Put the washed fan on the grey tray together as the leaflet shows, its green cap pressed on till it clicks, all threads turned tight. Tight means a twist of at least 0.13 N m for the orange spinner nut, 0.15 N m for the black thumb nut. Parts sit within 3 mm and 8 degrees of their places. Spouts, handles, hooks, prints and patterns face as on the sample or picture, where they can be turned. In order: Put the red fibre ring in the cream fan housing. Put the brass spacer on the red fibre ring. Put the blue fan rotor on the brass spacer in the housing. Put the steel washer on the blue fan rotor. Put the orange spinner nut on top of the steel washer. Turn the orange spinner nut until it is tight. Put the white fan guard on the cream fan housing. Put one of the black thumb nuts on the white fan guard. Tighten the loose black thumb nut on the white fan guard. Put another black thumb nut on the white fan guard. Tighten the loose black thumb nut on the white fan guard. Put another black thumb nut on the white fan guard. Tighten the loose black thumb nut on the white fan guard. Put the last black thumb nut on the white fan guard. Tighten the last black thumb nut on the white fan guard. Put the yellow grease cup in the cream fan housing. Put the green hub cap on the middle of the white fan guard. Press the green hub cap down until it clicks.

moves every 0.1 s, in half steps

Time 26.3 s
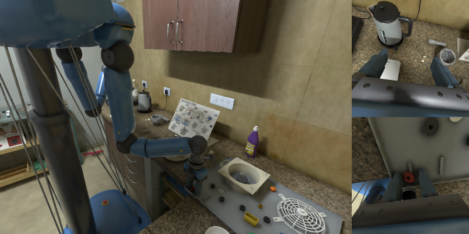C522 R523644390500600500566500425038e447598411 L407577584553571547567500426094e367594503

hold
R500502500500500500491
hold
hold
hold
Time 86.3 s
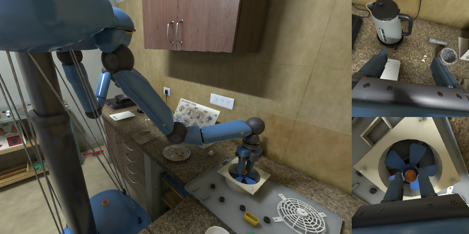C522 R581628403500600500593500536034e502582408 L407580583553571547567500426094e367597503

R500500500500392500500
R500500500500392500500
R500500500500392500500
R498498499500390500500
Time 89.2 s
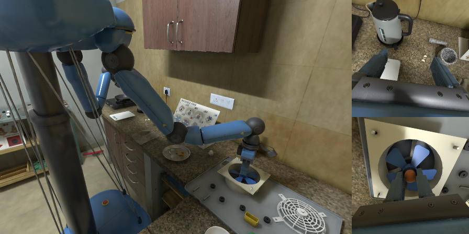C522 R581628403500600500452500412025e502582408 L407580583553571547567500426094e367597503

R500498500500500500495
hold
R500498500500508500495
R500498500500538500504
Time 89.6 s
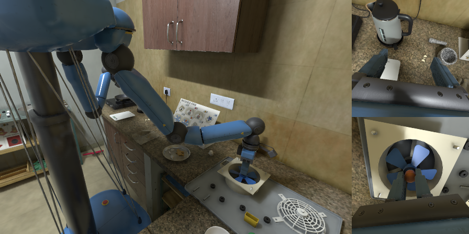C522 R581628403500600500450500414024e502582408 L407580583553571547567500426094e367597503

R500498500500574500500
R500498500500596500500
R500498500500604500500
R500498500500608500500
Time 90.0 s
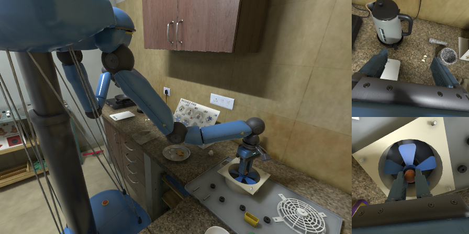C522 R581628403500600500411500454024e502582408 L407580583553571547567500426094e367597503

R500498500500610500500
R500498500500608500500
R500498500500608500500
R500498500500610500500
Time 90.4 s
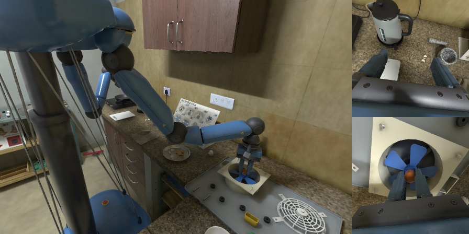C522 R581628403500600500410500543024e502582408 L407580583553571547567500426094e367597503

R500498500500610500500
R500498500500608500500
R500498500501608498500
R500498500501610498500
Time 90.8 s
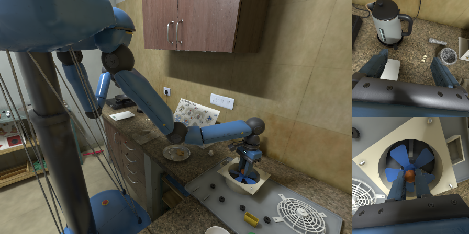C522 R581628403500600500470500596024e502582408 L407580583553571547567500426094e367597503

R500498500500610500500
R500498500500610500500
R500498500501608498500
R500498500501608498500
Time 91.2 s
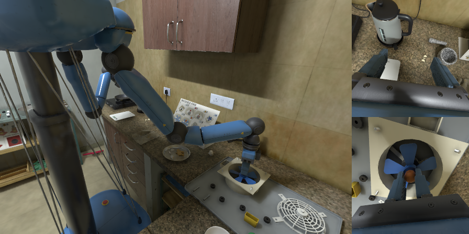C522 R581628403500600500551500586024e502582408 L407580583553571547567500426094e367597503

R500498500500610500500
R500498500500610500500
R500498500501608498500
R500498500501608498500
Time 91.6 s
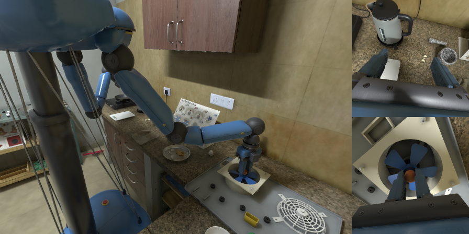C522 R581628403500600500598500521024e502582408 L407580583553571547567500426094e367597503

R500498500501610498500
R500498500501610498500
R500498500500610500500
R500498500500608500500
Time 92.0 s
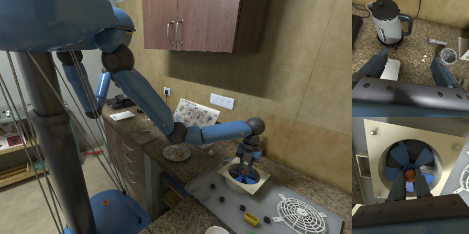C522 R581628403500600500587500451024e502582408 L407580583553571547567500426094e367597503

R500498500500608500500
R500498500500602500500
R500498500500588500500
R500498500500554500500
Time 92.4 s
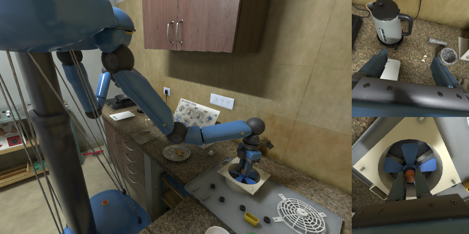C522 R581628403500600500520500402024e502582408 L407580583553571547567500426094e367597503

hold
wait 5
R500496500
hold
hold
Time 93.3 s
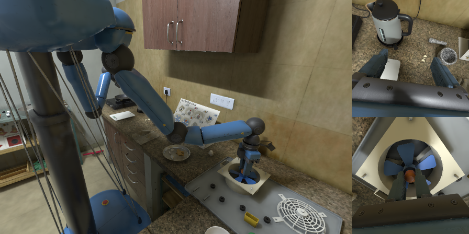C522 R581628403500600500512500401024e502582408 L408580583553571547567500426094e367597503

R500496500501500498510
hold
R500496500500500500500
hold
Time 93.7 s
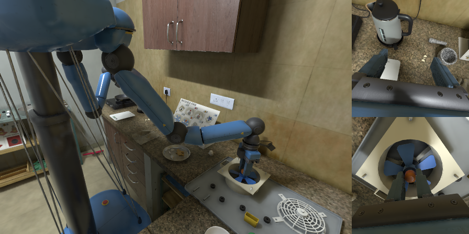C522 R581628403500600500512500401033e502582408 L407580583553571547567500426094e367597503

hold
hold
R498502499500480500500
R498502499500446500500
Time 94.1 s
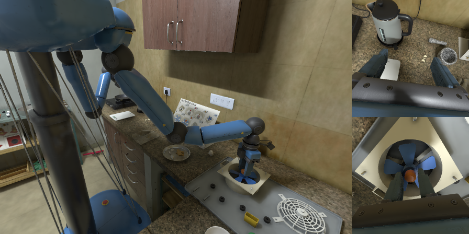C522 R581628403500600500524500403034e502582408 L407580583553571547567500426094e367597503

R500500500500420500500
R500498500500406500500
R500498500500400500500
R500500500500398500500
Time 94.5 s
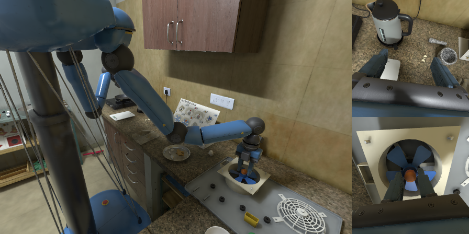C522 R581628403500600500582500442034e502582408 L407580583553571547567500426094e367597503

R500500500500396500500
R498500499500396500500
R498498499500398500500
R500498500500398500500
